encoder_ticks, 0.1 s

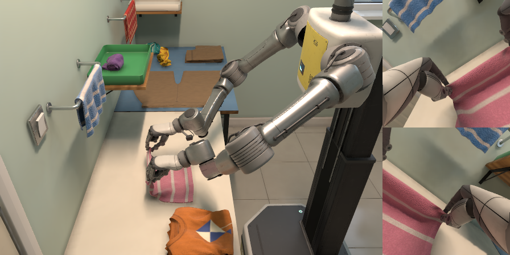R joints 41 23 -73 73 -23 -51 97, 732 -39 79, 45 3 -89, 89 7 45, 0, tips 18 45 133, 18 63 135, 7 49 68, -11 46 60. L joints 60 41 -108 88 -13 -64 130, 707 167 91, 45 4 -89, -89 -7 -45, 0, tips 17 -43 133, 17 -63 135, 7 -48 68, -12 -47 60. Torso joints 850. Base. Camera 567 1116 984, -1 -82 -57, -100 1 -1
2518,2310,1212,2878,1781,1466,3151,0,18,45,133,18,63,135,7,49,68,-11,46,60,2732,2515,814,3053,1898,1322,3522,0,17,-43,133,17,-63,135,7,-48,68,-12,-47,60,850,0,0,2048

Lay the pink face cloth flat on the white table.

2484,2312,1218,2866,1652,1484,3228,0,18,57,128,20,47,129,7,49,68,-11,46,60,2698,2501,815,3046,1825,1254,3554,0,18,-56,128,20,-47,129,7,-48,68,-12,-47,60,850,0,0,2048
